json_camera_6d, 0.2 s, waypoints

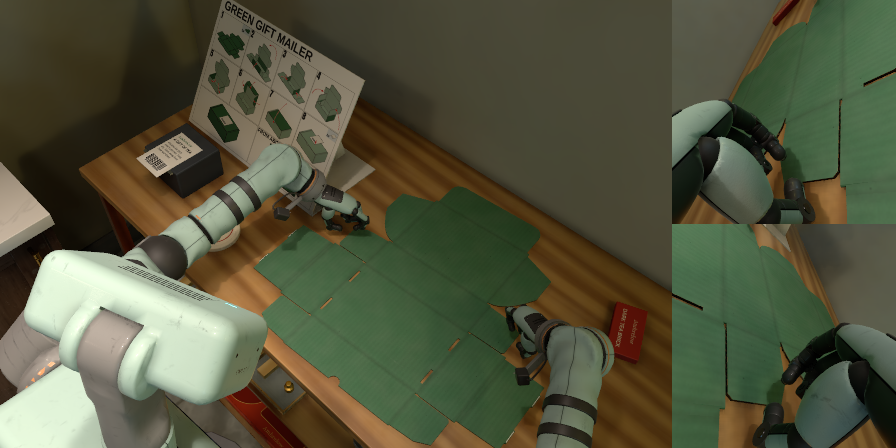R 312 199 1172, -3 51 86, -25 -84 49, 11, tips 14 23 90, 15 55 91, 5 37 63. L 25 12 1339, 19 65 73, -97 3 22, 11, tips 14 -23 90, 14 -56 92, 5 -37 62. Base. Camera 1865, -1 -65 -76
{"right": {"position": [0.312, 0.199, 1.172], "rotation": [-0.967, 0.203, -0.152, -0.252, -0.836, 0.488], "gripper": 0.011, "thumb": [0.014, 0.023, 0.090], "index": [0.015, 0.055, 0.091], "middle": [0.005, 0.037, 0.063]}, "left": {"position": [0.025, 0.012, 1.339], "rotation": [-0.123, 0.757, -0.642, -0.975, 0.029, 0.221], "gripper": 0.011, "thumb": [0.014, -0.023, 0.090], "index": [0.014, -0.056, 0.092], "middle": [0.005, -0.037, 0.062]}, "base": [0.000, 0.000, 0.000]}

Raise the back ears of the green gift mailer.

{"right": {"position": [0.312, 0.200, 1.174], "rotation": [-0.967, 0.203, -0.152, -0.252, -0.835, 0.488], "gripper": 0.011, "thumb": [0.014, 0.022, 0.090], "index": [0.015, 0.056, 0.091], "middle": [0.005, 0.037, 0.062]}, "left": {"position": [0.025, 0.015, 1.341], "rotation": [-0.123, 0.757, -0.642, -0.975, 0.029, 0.220], "gripper": 0.011, "thumb": [0.014, -0.023, 0.090], "index": [0.014, -0.056, 0.092], "middle": [0.005, -0.037, 0.062]}, "base": [0.000, 0.000, 0.000]}
